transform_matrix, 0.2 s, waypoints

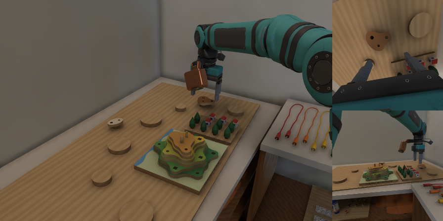R 891 -248 42, -1 1 -100, -92 -38 0, 89. Camera 184 407 503, 73 -49 -49, -56 -83 -1
matrix: 0.385 -0.923 -0.007 0.891 -0.923 -0.385 0.007 -0.248 -0.009 0.004 -1.000 0.042; gripper: 0.089

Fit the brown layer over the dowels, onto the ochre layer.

matrix: 0.374 -0.927 0.001 0.923 -0.927 -0.374 0.003 -0.291 -0.003 -0.002 -1.000 0.017
